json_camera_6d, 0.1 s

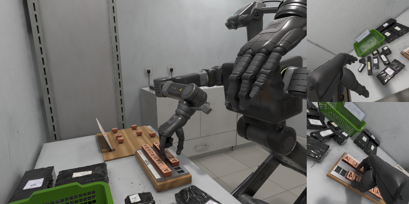R 65 182 719, 5 98 21, -93 12 -35, 22, tips 15 21 124, 15 73 125, 6 43 71, -10 41 61, -22 39 55. L 190 -9 370, 5 98 21, 92 -13 36, 96, tips 15 12 123, 21 -106 124, 4 -106 125, -13 -107 122, -28 -104 102. Base. Camera 415, -5 -98 -21
{"right": {"position": [0.065, 0.182, 0.719], "rotation": [0.365, 0.178, -0.914, -0.930, 0.122, -0.347], "gripper": 0.022, "thumb": [0.015, 0.021, 0.124], "index": [0.015, 0.073, 0.125], "middle": [0.006, 0.043, 0.071], "ring": [-0.010, 0.041, 0.061], "little": [-0.022, 0.039, 0.055]}, "left": {"position": [0.190, -0.009, 0.370], "rotation": [-0.382, -0.179, 0.907, 0.923, -0.128, 0.363], "gripper": 0.096, "thumb": [0.015, 0.012, 0.123], "index": [0.021, -0.106, 0.124], "middle": [0.004, -0.106, 0.125], "ring": [-0.013, -0.107, 0.122], "little": [-0.028, -0.104, 0.102]}, "base": [0.000, 0.000, 0.000]}

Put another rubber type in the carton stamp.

{"right": {"position": [0.037, 0.172, 0.758], "rotation": [0.362, 0.179, -0.915, -0.931, 0.123, -0.344], "gripper": 0.023, "thumb": [0.015, 0.021, 0.124], "index": [0.015, 0.073, 0.125], "middle": [0.006, 0.043, 0.073], "ring": [-0.010, 0.040, 0.065], "little": [-0.021, 0.039, 0.058]}, "left": {"position": [0.190, -0.009, 0.371], "rotation": [-0.382, -0.179, 0.907, 0.923, -0.128, 0.363], "gripper": 0.096, "thumb": [0.015, 0.012, 0.123], "index": [0.021, -0.106, 0.124], "middle": [0.004, -0.106, 0.125], "ring": [-0.013, -0.107, 0.122], "little": [-0.028, -0.104, 0.102]}, "base": [0.000, 0.000, 0.000]}
